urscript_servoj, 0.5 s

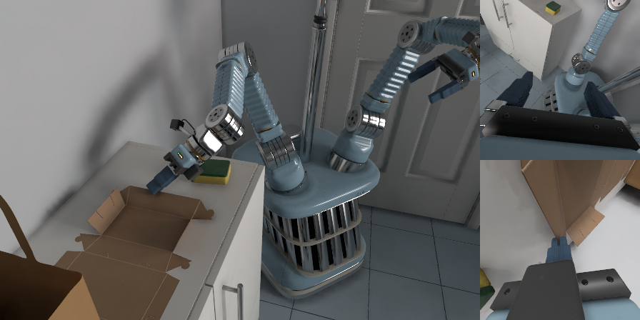R joints 11 -13 -21 103 -77 65 -43, 256 -673 34, -11 -80 -59, 55 -55 63, 3. L joints -20 4 -5 82 39 102 103, 350 69 165, -31 -78 -54, -95 28 13, 94. Torso joints 236. Camera 950 -808 593, -72 38 -58, 47 88 -1
servoj([0.1965, -0.2327, -0.3743, 1.8007, -1.3416, 1.1399, -0.7450]) # right
rq_move(248) # right
servoj([-0.3554, 0.0641, -0.0820, 1.4342, 0.6800, 1.7751, 1.7911]) # left
rq_move(0) # left
set_torso([0.236])

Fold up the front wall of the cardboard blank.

servoj([0.1894, -0.1174, -0.4133, 1.5750, -1.1680, 1.2379, -1.0068]) # right
rq_move(255) # right
servoj([-0.3559, 0.0637, -0.0816, 1.4336, 0.6800, 1.7755, 1.7920]) # left
